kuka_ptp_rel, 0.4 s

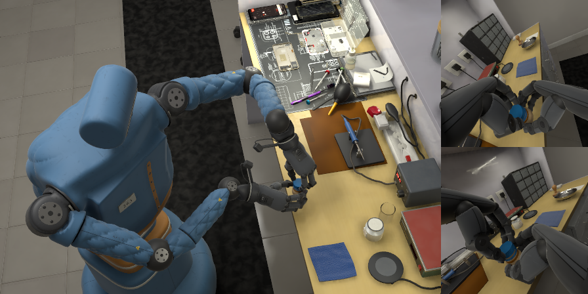R joints 65 -19 -84 71 -13 -56 146, 528 324 61, 25 88 -41, 96 -27 -1, 33, tips 17 25 123, 26 72 125, 6 76 125, -14 67 121. L joints 48 65 -27 123 59 -78 31, 532 327 97, 0 0 -100, -98 19 0, 26, tips 15 -23 123, 25 -66 125, 6 -66 124, -14 -42 57. Torso joints 208. Camera 1028 -530 1527, -43 46 -78, 80 60 -9

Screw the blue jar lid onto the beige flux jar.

R: PTP_REL {A1 3.30, A2 3.54, A3 -1.02, A4 0.98, A5 6.44, A6 9.29, A7 -3.26}
R: GRIP(17.4)
R: SET_thumb({thumb_x -0.1, thumb_y 0.6, thumb_z 0.2})
R: SET_index({index_x -0.1, index_y -1.3, index_z -0.3})
R: SET_middle({middle_x 0.0, middle_y -0.8, middle_z -1.2})
R: SET_ring({ring_x 0.1, ring_y -1.2, ring_z 0.0})
L: PTP_REL {A1 2.14, A2 -0.13, A3 0.32, A4 -11.55, A5 24.25, A6 4.87, A7 -43.08}
L: GRIP(10.9)
L: SET_thumb({thumb_x 1.3, thumb_y 0.0, thumb_z -0.1})
